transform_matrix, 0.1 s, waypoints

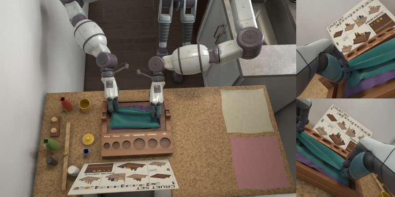R 755 -429 57, 48 4 -88, 88 3 48, 0, tips 21 47 154, 30 61 154, 6 61 155. L 787 -218 60, 48 2 -88, -88 -2 -48, 0, tips 21 -51 152, 30 -68 154, 6 -71 154. Base. Camera 1214 -303 1214, -40 4 -91, 3 100 3
right matrix: -0.042 0.878 0.476 0.755 0.999 0.028 0.036 -0.429 0.018 0.477 -0.878 0.057; gripper: 0.000; thumb: 0.021 0.047 0.154; index: 0.030 0.061 0.154; middle: 0.006 0.061 0.155
left matrix: 0.031 -0.878 0.478 0.787 -0.999 -0.024 0.021 -0.218 -0.007 -0.478 -0.878 0.060; gripper: 0.000; thumb: 0.021 -0.051 0.152; index: 0.030 -0.068 0.154; middle: 0.006 -0.071 0.154
base: 0.000 0.000 0.000

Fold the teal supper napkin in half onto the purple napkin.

right matrix: -0.033 0.887 0.460 0.747 0.999 0.022 0.029 -0.430 0.015 0.460 -0.888 0.058; thumb: 0.023 0.065 0.149; index: 0.029 0.054 0.151; middle: 0.006 0.057 0.153
left matrix: 0.032 -0.878 0.478 0.778 -0.999 -0.025 0.021 -0.218 -0.007 -0.478 -0.878 0.059; thumb: 0.022 -0.055 0.151; index: 0.030 -0.064 0.153
base: 0.001 0.000 0.000
